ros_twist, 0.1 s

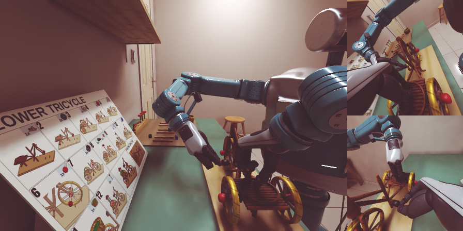R 547 -187 882, -55 42 -72, 73 66 -17, 0, tips 15 37 124, 17 53 126, 7 44 74. L 580 -82 892, 0 -1 -100, 29 96 -1, 0, tips 15 -37 125, 16 -56 126, 6 -44 74. Base. Camera 923 10 1121, -69 -67 -25, -69 72 -1

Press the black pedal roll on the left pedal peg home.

right_twist: {linear: {x: -0.006, y: 0.006, z: -0.003}, angular: {x: 0.00, y: 0.00, z: 0.00}}
right_gripper: {position: 0.000}
right_thumb: {thumb_x: 0.000, thumb_y: 0.010, thumb_z: 0.000}
right_index: {index_x: 0.000, index_y: 0.000, index_z: 0.000}
right_middle: {middle_x: 0.000, middle_y: 0.000, middle_z: 0.000}
left_twist: {linear: {x: 0.000, y: 0.000, z: 0.000}, angular: {x: 0.00, y: 0.00, z: 0.00}}
left_gripper: {position: 0.005}
left_thumb: {thumb_x: 0.000, thumb_y: 0.000, thumb_z: 0.000}
left_index: {index_x: 0.000, index_y: 0.000, index_z: 0.000}
left_middle: {middle_x: 0.000, middle_y: 0.000, middle_z: 0.000}
cmd_vel: {linear: {x: 0.000, y: 0.000}, angular: {z: 0.00}}
